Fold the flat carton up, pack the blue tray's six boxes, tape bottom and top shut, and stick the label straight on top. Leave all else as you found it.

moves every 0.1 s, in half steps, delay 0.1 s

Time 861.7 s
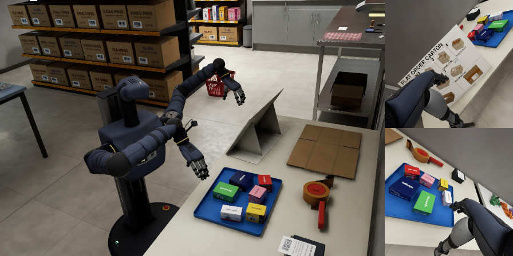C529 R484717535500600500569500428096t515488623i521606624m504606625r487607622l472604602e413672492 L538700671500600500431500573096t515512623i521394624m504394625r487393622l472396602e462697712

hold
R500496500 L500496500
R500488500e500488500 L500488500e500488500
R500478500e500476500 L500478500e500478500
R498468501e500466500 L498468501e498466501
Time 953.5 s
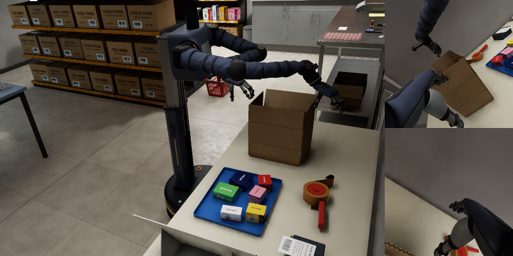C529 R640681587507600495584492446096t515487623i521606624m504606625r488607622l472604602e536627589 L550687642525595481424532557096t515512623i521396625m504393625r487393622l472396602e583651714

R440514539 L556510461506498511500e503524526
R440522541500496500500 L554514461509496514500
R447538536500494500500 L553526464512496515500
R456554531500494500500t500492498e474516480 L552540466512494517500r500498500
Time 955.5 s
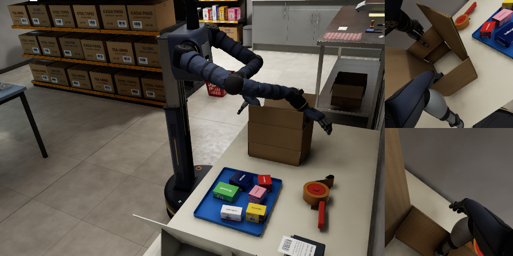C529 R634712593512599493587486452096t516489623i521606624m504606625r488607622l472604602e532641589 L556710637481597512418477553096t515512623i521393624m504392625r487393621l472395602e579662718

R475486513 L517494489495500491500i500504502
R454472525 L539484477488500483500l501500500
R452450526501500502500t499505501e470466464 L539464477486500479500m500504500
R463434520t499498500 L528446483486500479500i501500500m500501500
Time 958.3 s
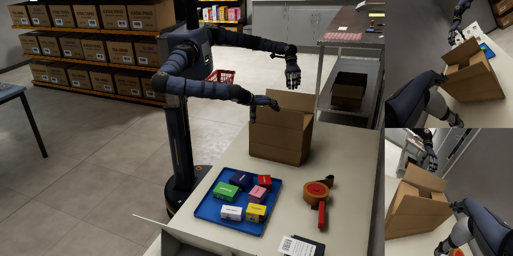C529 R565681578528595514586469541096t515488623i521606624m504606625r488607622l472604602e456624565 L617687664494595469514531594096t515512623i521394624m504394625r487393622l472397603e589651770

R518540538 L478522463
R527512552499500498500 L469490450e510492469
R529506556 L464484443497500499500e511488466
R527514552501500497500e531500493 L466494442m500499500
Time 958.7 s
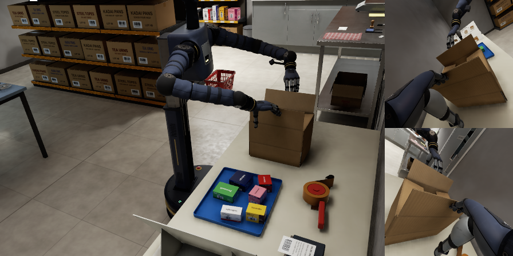C529 R570687587529595513586468541096t515488623i520604625m504606625r488607622l472604602e461625564 L611688654494595469515532594096t515512623i521396625m504394625r487393622l472397603e590651764

R526524548503498497500 L466506442496500501500
R525532544501498497500i502503499 L466520442496500501500i501496499
R522542543501498497500i503502499 L469530445496500501500i501494498
R520548537 L472540453496500499500i501493498
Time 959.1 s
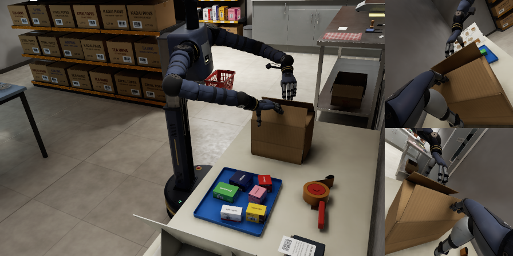C529 R575692596533593515584464540096t515488623i519606624m504606625r488607622l472604602e468627563 L605691642494594466514534593096t515512623i520397625m504394625r487393622l472397603e590654755

R515554529500498500500i504501500 L477552461
R509556520500498500500i504500500 L483560472498502501500i501497499
R504552511i504499501 L489556481498502501500i500501500m501497500
R501544504i503498501 L492544490i500502501
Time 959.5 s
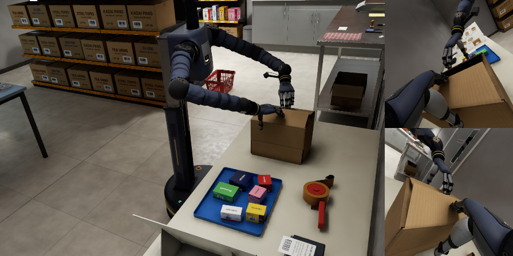C529 R578701601535592516583462540096t515488623i522608623m504608625r488607622l472604602e473632563 L601701636493593463515537592096t515512623i521392623m503394625r487393622l472397603e587661750

R500528500499500503500 L497526497500500500500i500502501
Ri501497501m500497501
Ri500497501m500496501 L500508500
Ri499496501 Lm501501501
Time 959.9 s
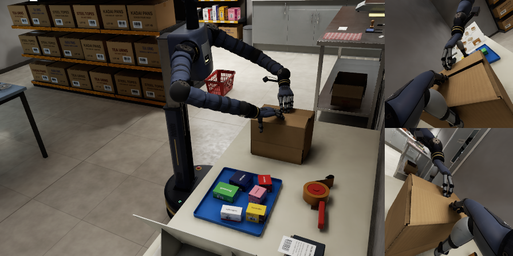C529 R578703602535592516583461539096t515488623i523608623m504609624r488607622l472604602e473634563 L601704635494592462514538591096t515512623i521393624m504392625r487393622l472397603e586663750

R498496494499498504500m500496502 L503492501m501502501
R495462485m500495502 L505456507e518468508
R487430475 L509426512e525452516
R481420466i499497501 L507418514m500503501
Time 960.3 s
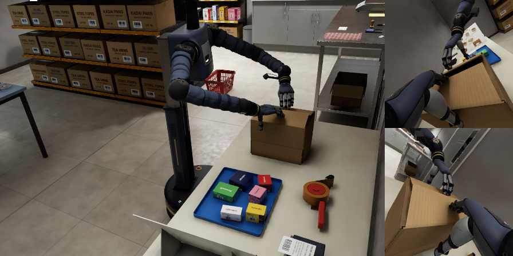C529 R577695599534592517583462540096t515488623i522604624m504604626r488607622l472604602e470629563 L602695636493593463515538591096t515512623i521394624m505393626r487393622l472397603e589657752

R474422458i499499501m500501500 L504422511
R470428447i499501500m500502499 L505430507
R473444450i500502500m500502499 L504446505m500499499
R485472471 L503472503
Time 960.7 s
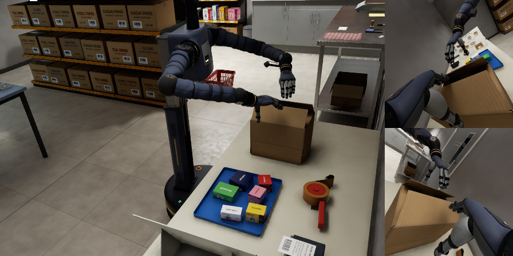C529 R572681590534593516584463540096t515488623i521605625m504605626r488607622l472604602e462625564 L603682638494593463515537592096t515512623i521394624m505395626r487393622l472397603e591652753

Ri500501500m500501500
hold
hold
hold
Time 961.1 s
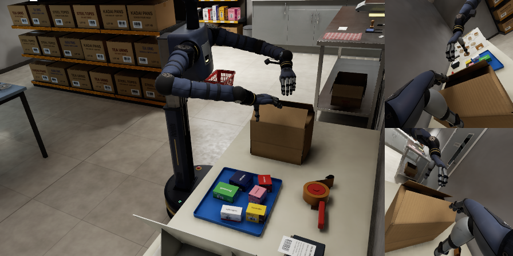C529 R571679588533593516584463540096t515488623i521606624m504606625r488607622l472604602e459625564 L603680638493593463515538592096t515512623i521394624m505394625r487393622l472397603e592650754

R498476501 L497476499
R498452501 L498452501
R500440500 L501440502e511462502
R500446500 L501446502
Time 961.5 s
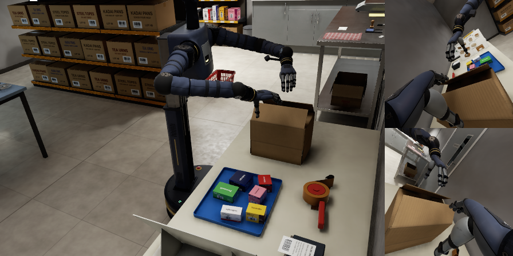C529 R570671588533593516584463540096t515488623i521606624m504606625r488607622l472604602e457623564 L603671638493593463515537592096t515512623i521394624m505394625r487393622l472397603e593645754

R500466500 L500466500
hold
L499500498
R500500500
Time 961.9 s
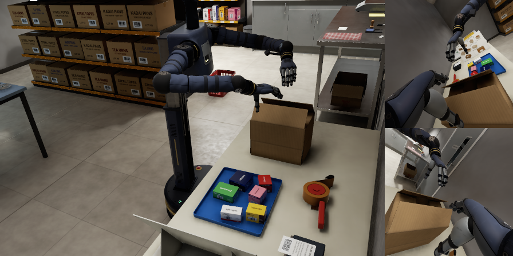C529 R570667588534593516584463540096t515488623i521606624m504606625r488607622l472604602e457623564 L603667638493593463515537592096t515512623i521394624m505394625r487393622l472397603e594643754

B499500499
B494500491
B485500476
B475501460
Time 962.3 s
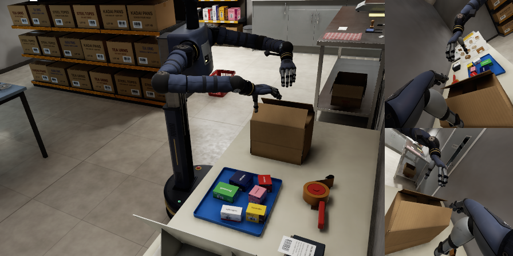C529 R567667587533593516585463539096t515488623i521606624m504606625r488607622l472604602e454623565 L601668636492593463516538591096t515512623i521394624m505394625r487393622l472397603e594643753

R489496498 L489494498 B467502448
R487496498 L487494498 B461502439
B457502435
R499498504 B457502434
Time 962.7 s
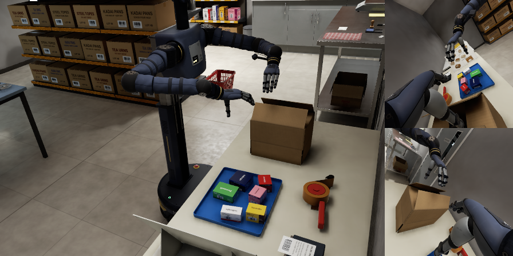C529 R526667579536593509590463522096t515488623i521606624m504606625r488607622l472604602e410623581 L568667621486593466534537586096t515512623i521394624m505394625r487393622l472397603e585643736

L503500503 B460502438
B466502446
B475501459
R506502498 L506502500 B485500476
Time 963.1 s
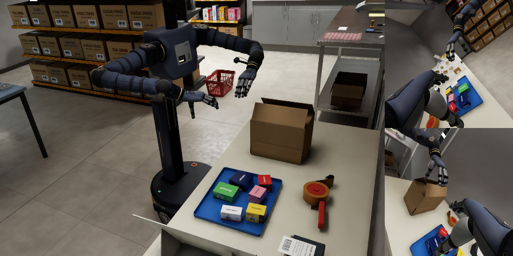C529 R491666580538593503592462506096t515488623i521606624m504606625r488607622l472604602e377623600 L539667614481593468548537580096t515512623i521394624m505394625r487393622l472397603e575643724

B495500490
R515504499 L513504500 B502500493
B508500486
B513500477
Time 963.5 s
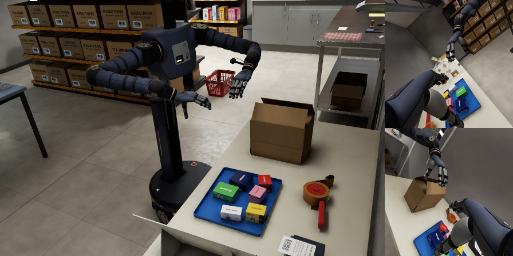C529 R489667579537593502593463504096t515488623i521606624m504606625r488607622l472604602e375623602 L538667612479593469550538578096t515512623i521394624m505394625r487393622l472397603e575643721

R492500496 B517500468
B521499461
B526499454
L501502497 B530499449
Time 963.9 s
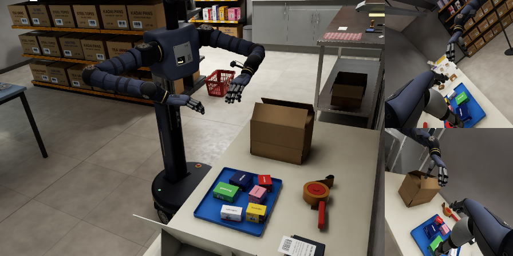C529 R479667571537593498593463495096t515488623i521606624m504606625r488607622l472604602e370623604 L532667599477593471557538573096t515512623i521394624m505394625r487393622l472397603e579643708

L501502497 B534498443
B537498436
R495500498 B540497432
B543497427
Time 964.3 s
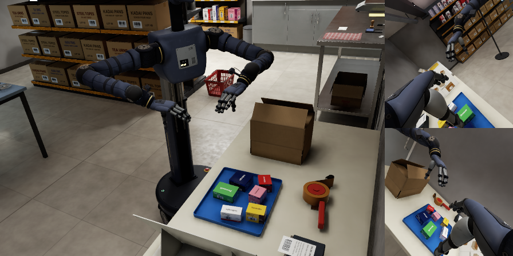C529 R460667554536593491590463477096t515488623i521606624m504606625r488607622l472604602e358623610 L517667571471593476570538561096t515512623i521394624m505394625r487393622l472397603e585643665

L497500499 B545497423
B546496421
B548496418
B549496418
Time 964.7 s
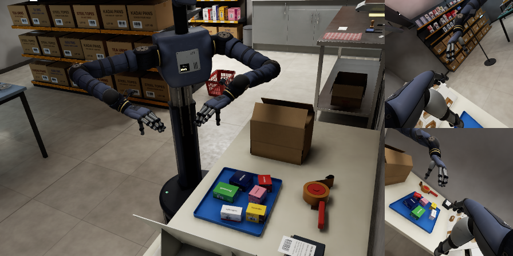C529 R433667541533593482582463456096t515488623i521606624m504606625r488607622l472604602e347623619 L492667544466593484583538542096t515512623i521394624m505394625r487393622l472397603e580643619

B550496418
R498502501500502500500 B549496417
B549496418
B548496420
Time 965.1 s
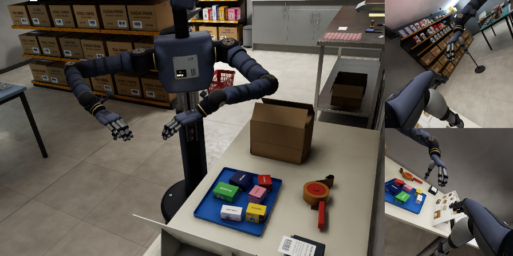C529 R406667535528593476570463439096t515488623i521606624m504606625r488607622l472604602e340623628 L464667524463593492590538523096t515512623i521394624m505394625r487393622l472397603e569643584

B547496423
B544496426
B542497430
R501498502 B540497435
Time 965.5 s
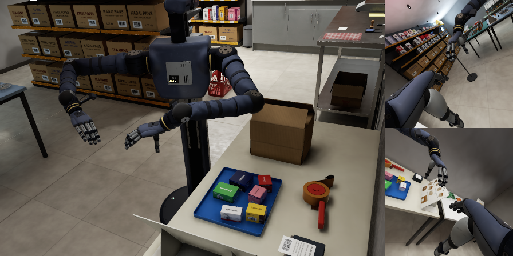C529 R372667535521593469551463423096t515488623i521606624m504606625r488607622l472604602e333623644 L427667510463593501593537499096t515512623i521394624m505394625r487393622l472397603e540643536

B537497440
B533497445
B529498453
B525498460
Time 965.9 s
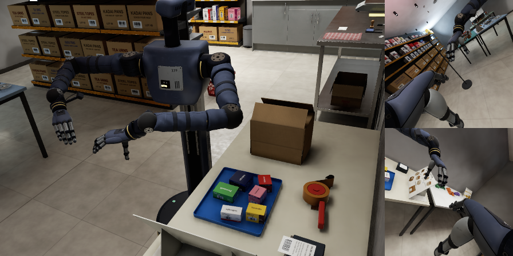C529 R351667540515593466537463415096t515488623i521606624m504606625r488607622l472604602e331623654 L400667506463593508591537483096t515512623i521394624m505394625r487393622l472397603e516643512

R503498501 L504498501 B521498466
L504498501500500500500 B516499473
R503498501500498500500 B512499481
R504498501 B507499487
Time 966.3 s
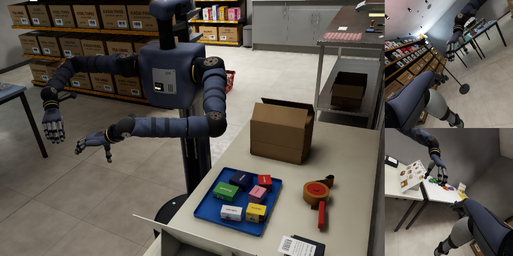C529 R342667543513593465531463412096t515488623i521606624m504606625r488607622l472604602e330623658 L388667505464593511590537476096t515512623i521394624m505394625r487393622l472397603e505643503

L504498501
B500499500
R503498501 B500499505
B501499511
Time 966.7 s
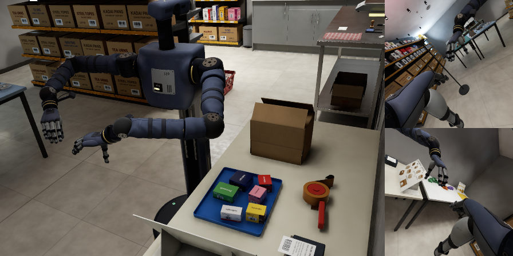C529 R341667543512593465531463412096t515488623i521606624m504606625r488607622l472604602e330623659 L387667505464593511589537475096t515512623i521394624m505394625r487393622l472397603e502643501

B501499516
B501499522
B501499527
B502499531
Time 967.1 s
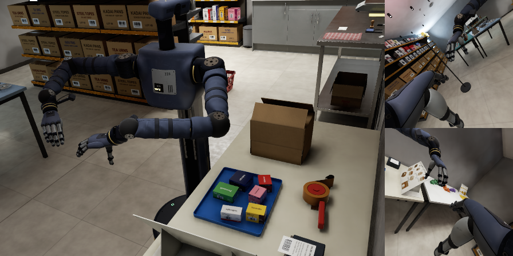C529 R346667534515593466536463415096t515488623i521606624m504606625r488607622l472604602e328623649 L394667499464593508591537481096t515512623i521394624m505394625r487393622l472397603e510643503

R504498499 B502499536
L502500499 B502499541
B503499545
B503499548
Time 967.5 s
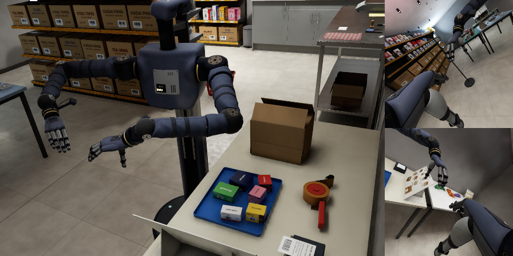C529 R355667522518593468545463419096t515488623i521606624m504606625r488607622l472604602e326623636 L407667492463593505592537490096t515512623i521394624m505394625r487393622l472397603e520643506

B503499554
B504499557
B504499560
L502500499 B504499565
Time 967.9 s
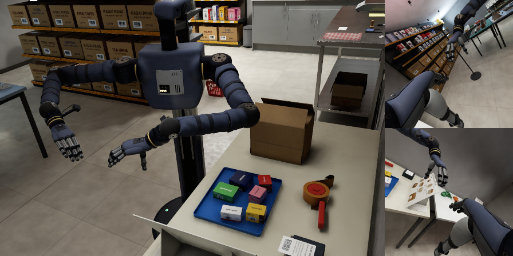C529 R375667502524593471559463428096t515488623i521606624m504606625r488607622l472604602e325623607 L431667482463593498592537507096t515512623i521394624m505394625r487393622l472397603e541643518

R502500499 B505499569
B505499571
L502500499 B505499575
B505499578
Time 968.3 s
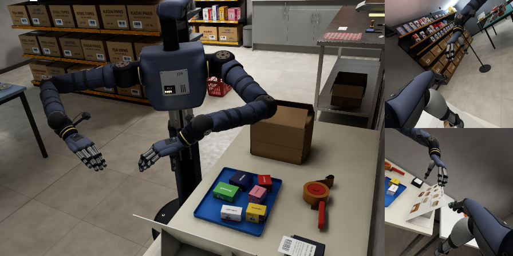C529 R401667484529593477572463442096t515488623i521606624m504606625r488607622l472604602e330623576 L460667476464593490589537526096t515512623i521394624m505394625r487393622l472397603e561643534

B505499580
B505499582
B506499584
B506499586
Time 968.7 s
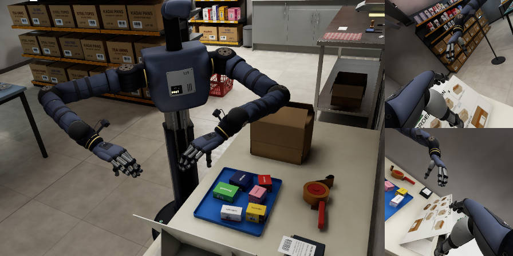C529 R435667471534593485584463461096t515488623i521606624m504606625r488607622l472604602e344623543 L494667477467593482580537547096t515512623i521394624m505394625r487393622l472397603e578643557

B506499589
R503500501 B506499590
B506499590
B506499590
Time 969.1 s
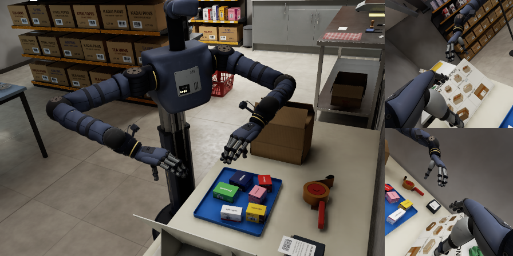C529 R474667466537593494591463484096t515488623i521606624m504606625r488607622l472604602e368623513 L530667487473593474566537566096t515512623i521394624m505394625r487393622l472397603e590643587

B506499591
B507499591
B507499590
B507498590
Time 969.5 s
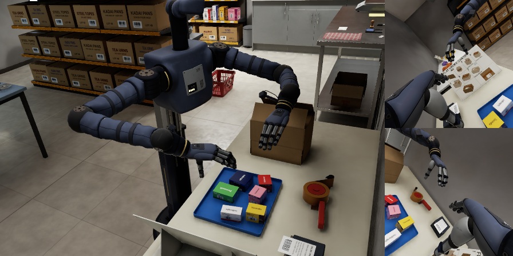C529 R514667472537593504592463508096t515488623i521606624m504606625r488607622l472604602e399623489 L561667507481593468546537580096t515512623i521394624m505394625r487393622l472397603e594643618

B507498589
B507498588
B507498587
B506498586
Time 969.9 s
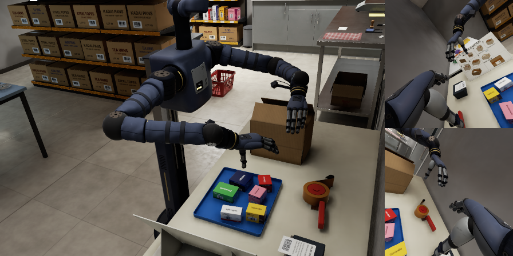C529 R545667484535593512588463528096t515488623i521606624m504606625r488607622l472604602e425623477 L584667529488593465527537589096t515512623i521394624m505394625r487393622l472397603e592643641

B506498584
B506498581
B505498578
B505498575
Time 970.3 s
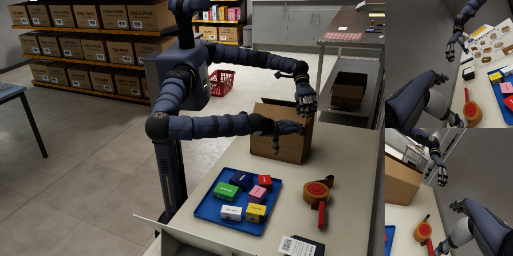C529 R579667508531593521578463551096t515488623i521606624m504606625r488607622l472604602e469623469 L604667562498593463502537593096t515512623i521394624m505394625r487393622l472397603e579643675

R497498499 B505498571
B505498569
B504498566
B504498562
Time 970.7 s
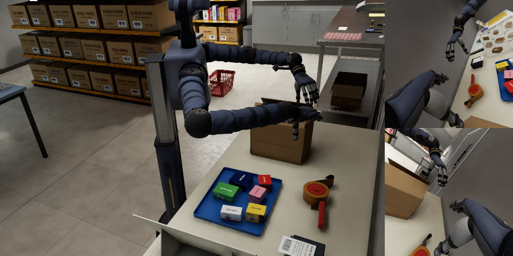C529 R599667532526593526566463566096t515488623i521606624m504606625r488607622l472604602e499623472 L612667590506593463484537591096t515512623i521394624m505394625r487393622l472397603e566643696

B504497558
B503497554
L499500498 B503497550
B503497544
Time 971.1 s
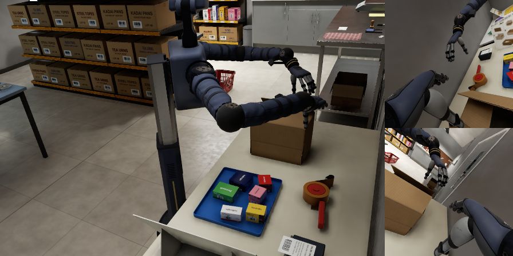C529 R610667551522593530555463574096t515488623i521606624m504606625r488607622l472604602e517623476 L615667610511593464471537588096t515512623i521394624m505394625r487393622l472397603e555643707

R499500498 B503497540
B502497537
B501497532
L499498498 B501497526
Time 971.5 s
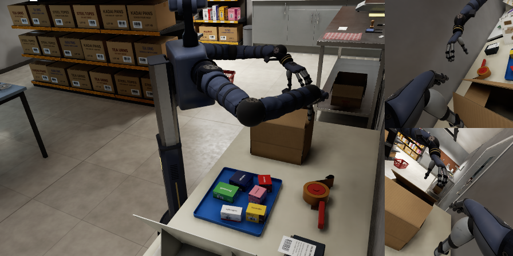C529 R617667569518593532546463581096t515488623i521606624m504606625r488607622l472604602e538623484 L615667628515593466460537583096t515512623i521394624m505394625r487393622l472397603e541643718

R497498499 B501497520
B501497516
R499500496 L499500498 B501497511
B500497506
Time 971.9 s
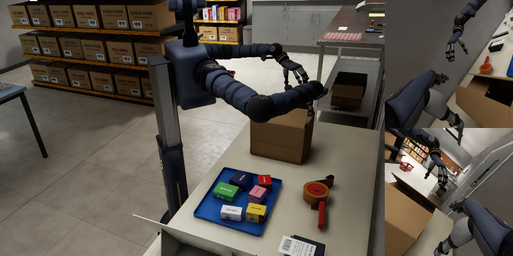C529 R619667575516593533542463583096t515488623i521606624m504606625r488607622l472604602e543623487 L614667635517593467456537581096t515512623i521394624m505394625r487393622l472397603e537643720

hold
hold
hold
hold
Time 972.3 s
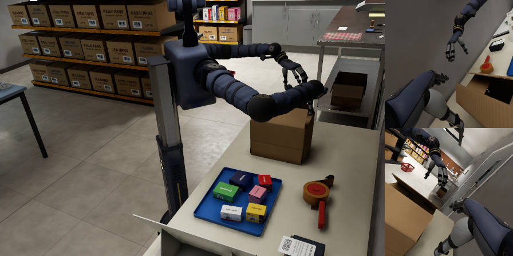C529 R619667576516593533541463583096t515488623i521606624m504606625r488607622l472604602e544623487 L614667636517593467455537581096t515512623i521394624m505394625r487393622l472397603e535643721

hold
hold
hold
B500500500
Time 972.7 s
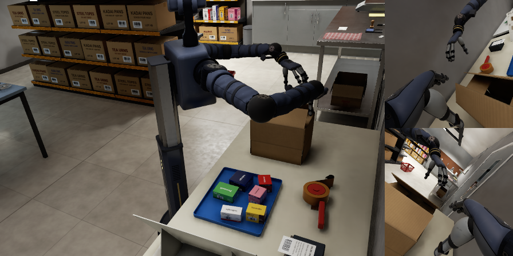C529 R619667576516593533541463583096t515488623i521606624m504606625r488607622l472604602e544623487 L614667636517593467455537581096t515512623i521394624m505394625r487393622l472397603e536643721

R500498500 L500498500
Re500510500 Le503506501
Re497520499 Le503510501
Re497526499 Le503512501
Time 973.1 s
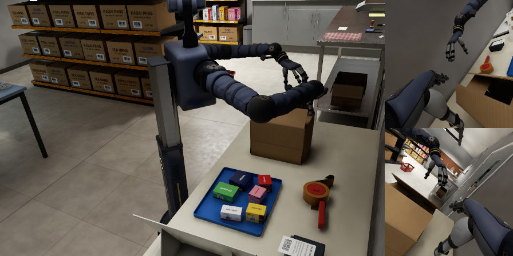C529 R619667576516593534541463583096t515488623i521606624m504606625r488607622l472604602e544625487 L614667635517593467455537581096t515512623i521394624m505394625r487393622l472397603e536644721

Re497528499 Le504512501
Re499532498 Le504516501
Re500532500 Le504518501
Re500530500 Le504516501
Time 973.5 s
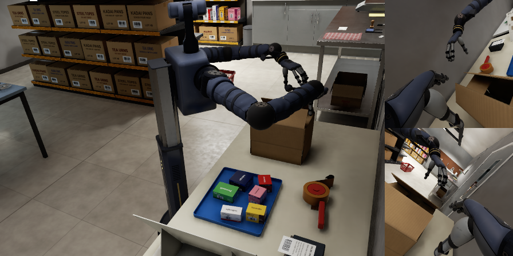C529 R619667576516593533541463583096t515488623i521606624m504606625r488607622l472604602e544631487 L614667636517593467455537581096t515512623i521394624m505394625r487393622l472397603e537647721

Re500530500 Le504516501
Re503532501 Le504516501
Re503534501 Le506518500
Re503538501 Le506520498
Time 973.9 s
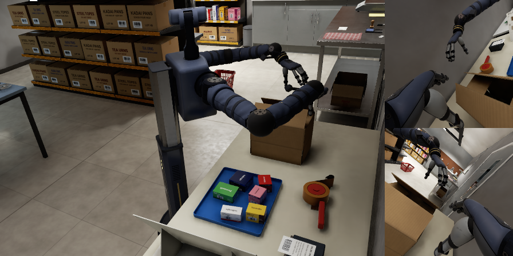C529 R619667576516593533541463583096t515488623i521606624m504606625r488607622l472604602e544636487 L614667636517593467455537581096t515512623i521394624m505394625r487393622l472397603e538650721

Re505538502 Le506520498
Re505530502 L500500500e504514499
R500500500e503518501 Le502510499
Re500510500
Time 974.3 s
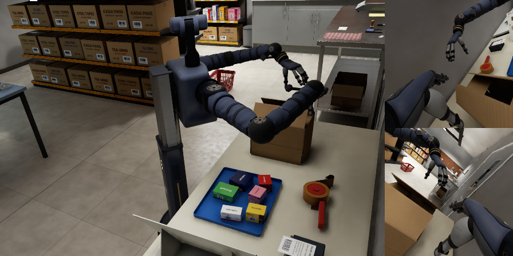C529 R619667576516593533541463583096t515488623i521606624m504606625r488607622l472604602e545645488 L614667636517593467455537581096t515512623i521394624m505394625r487393622l472397603e539654721

L498500501
hold
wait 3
Rr500494501l500499501
Ri501500500m501500500r500467498l501482507
